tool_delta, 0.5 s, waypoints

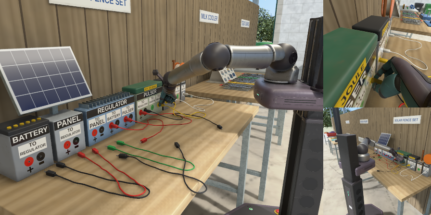R -5 367 1370, -47 84 27, 51 0 86, 1, tips 12 36 123, 16 59 125, 7 45 63, -10 43 56, -22 41 51. Base. Camera 425, 0 27 96, 100 0 0

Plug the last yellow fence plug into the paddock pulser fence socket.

R496499490501501499513t501491501i499509500m500499503r500498503l500499502 B501500500
